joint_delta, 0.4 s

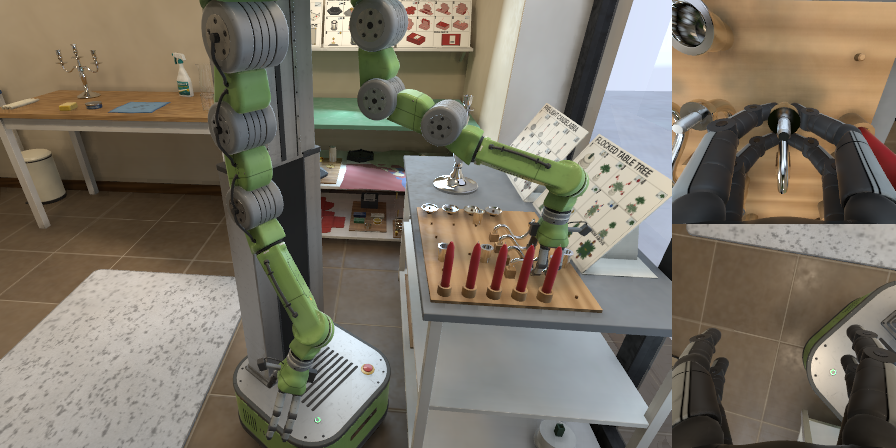R joints 2 -15 6 50 137 65 39, 171 -289 502, -20 -34 -92, -75 66 -8, 126, tips 18 -74 147, 18 74 147, -18 74 147, -18 -74 147. L joints 14 5 57 16 28 -94 138, 539 314 758, 0 0 -100, 56 -83 0, 5, tips 19 10 146, 18 -11 145, -18 -11 146, -18 11 145. Torso joints 736. Base. Camera 701 -675 1379, -57 66 -49, 76 65 -1

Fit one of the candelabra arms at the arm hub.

Rt500500500i500500500m500500500r500500500 L500466583500528435529495t500477487i500532480m500535478r500467479 B500500500
